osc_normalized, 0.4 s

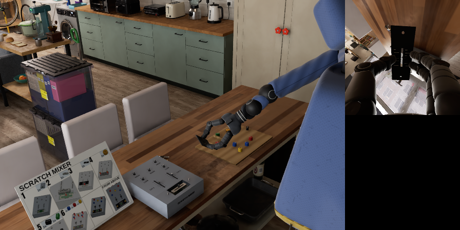R 688 -182 168, 55 59 -59, -82 22 -53, 34, tips 0 -28 177, 15 28 179, -15 28 179. Base. Camera -265 1044 1087, 62 -64 -45, -73 -68 -5

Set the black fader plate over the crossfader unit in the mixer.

[-0.106, 0.551, -0.001, -0.140, 0.330, 0.063, 0.75, 0.000, 0.000, 0.000, 0.000, 0.000, 0.000, 0.000, 0.000, 0.000, 0.000, 0.000, 0.000]
